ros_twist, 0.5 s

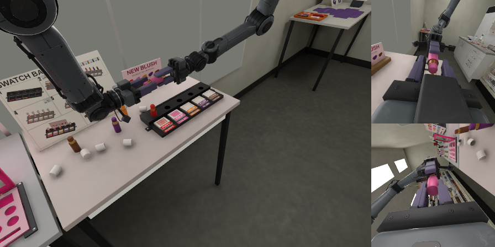R 218 249 235, 0 100 0, -1 0 -100, 26. L 219 293 236, 0 -100 0, -100 0 0, 46. Base. Camera -345 612 598, 56 -49 -67, -68 -73 -4

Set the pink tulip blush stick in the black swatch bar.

right_twist: {linear: {x: 0.000, y: 0.000, z: 0.000}, angular: {x: 0.00, y: 0.00, z: 0.00}}
right_gripper: {position: 0.000}
left_twist: {linear: {x: -0.002, y: -0.030, z: 0.000}, angular: {x: -0.01, y: 0.02, z: 0.00}}
left_gripper: {position: 0.006}
cmd_vel: {linear: {x: 0.000, y: 0.000}, angular: {z: 0.000}}
